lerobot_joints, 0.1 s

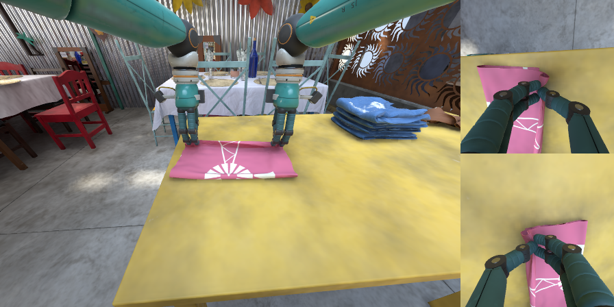R joints 89 29 -91 46 -74 79 34, 564 -132 842, -15 2 -99, -99 2 15, 0, tips 0 -8 144, 12 2 146, -12 1 146. L joints 89 16 -88 25 104 -84 -157, 580 107 837, -16 0 -99, 99 -4 -16, 0, tips 0 9 145, 12 -2 147, -12 -3 146. Torso joints 485. Base. Head 0 35. Camera 196 0 1058, 82 0 -57, 0 -100 0
{"right_j1.pos": 88.8, "right_j2.pos": 28.6, "right_j3.pos": -90.7, "right_j4.pos": 46.0, "right_j5.pos": -74.4, "right_j6.pos": 79.3, "right_j7.pos": 34.0, "right_grip.pos": 0, "right_thumb_x.pos": 0.0, "right_thumb_y.pos": -7.7, "right_thumb_z.pos": 143.8, "right_index_x.pos": 11.5, "right_index_y.pos": 2.1, "right_index_z.pos": 146.1, "right_middle_x.pos": -11.5, "right_middle_y.pos": 1.0, "right_middle_z.pos": 146.2, "left_j1.pos": 88.8, "left_j2.pos": 16.3, "left_j3.pos": -88.0, "left_j4.pos": 25.3, "left_j5.pos": 103.6, "left_j6.pos": -83.9, "left_j7.pos": -157.1, "left_grip.pos": 0, "left_thumb_x.pos": 0.0, "left_thumb_y.pos": 9.5, "left_thumb_z.pos": 144.7, "left_index_x.pos": 11.5, "left_index_y.pos": -2.4, "left_index_z.pos": 146.6, "left_middle_x.pos": -11.5, "left_middle_y.pos": -2.7, "left_middle_z.pos": 146.0, "t1.pos": 484.7, "forward.pos": 0.0, "left.pos": 0.0, "turn_left.pos": 0.0, "pan.pos": 0.0, "tilt.pos": 35.1}

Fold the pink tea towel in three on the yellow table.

{"right_j1.pos": 88.8, "right_j2.pos": 28.6, "right_j3.pos": -90.7, "right_j4.pos": 46.1, "right_j5.pos": -74.5, "right_j6.pos": 79.2, "right_j7.pos": 34.1, "right_grip.pos": 0, "right_thumb_x.pos": 0.0, "right_thumb_y.pos": 12.8, "right_thumb_z.pos": 132.1, "right_index_x.pos": 11.5, "right_index_y.pos": -15.3, "right_index_z.pos": 136.3, "right_middle_x.pos": -11.5, "right_middle_y.pos": -16.7, "right_middle_z.pos": 136.2, "left_j1.pos": 88.7, "left_j2.pos": 16.6, "left_j3.pos": -88.0, "left_j4.pos": 25.9, "left_j5.pos": 103.5, "left_j6.pos": -83.7, "left_j7.pos": -156.8, "left_grip.pos": 0, "left_thumb_x.pos": 0.0, "left_thumb_y.pos": -14.3, "left_thumb_z.pos": 131.5, "left_index_x.pos": 11.5, "left_index_y.pos": 16.8, "left_index_z.pos": 135.5, "left_middle_x.pos": -11.5, "left_middle_y.pos": 15.0, "left_middle_z.pos": 136.4, "t1.pos": 484.8, "forward.pos": -0.1, "left.pos": 0.0, "turn_left.pos": 0.0, "pan.pos": 0.0, "tilt.pos": 35.0}
